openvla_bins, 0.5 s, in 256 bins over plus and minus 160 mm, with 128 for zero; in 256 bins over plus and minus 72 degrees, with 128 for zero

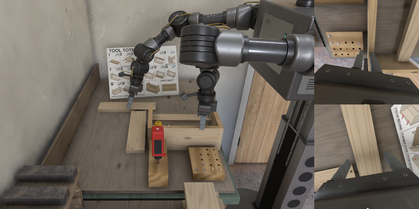R -151 -20 1363, -30 82 48, 0 -51 86, 98. L 185 83 1008, -1 86 51, 23 -49 84, 20. Base. Camera 741, 1 -86 -51

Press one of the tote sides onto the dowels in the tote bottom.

120 146 138 128 128 128 227 128 128 128 128 128 128 47 128 128 128
